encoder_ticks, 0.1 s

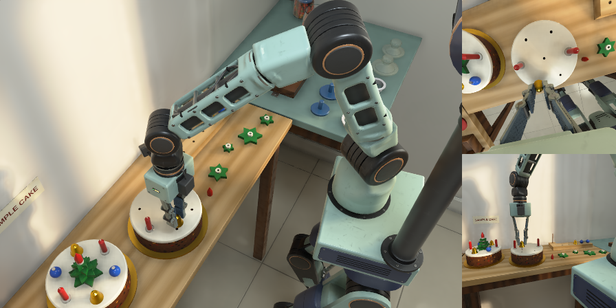R joints -43 21 -20 112 9 49 30, 428 189 126, 1 0 -100, -23 -97 0, 20. Torso joints 390. Camera 130 708 1018, 20 -63 -75, -95 -31 1
1564,2284,1818,3319,2154,2603,2394,20,390

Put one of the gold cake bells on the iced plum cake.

1567,2288,1820,3323,2160,2593,2390,17,390
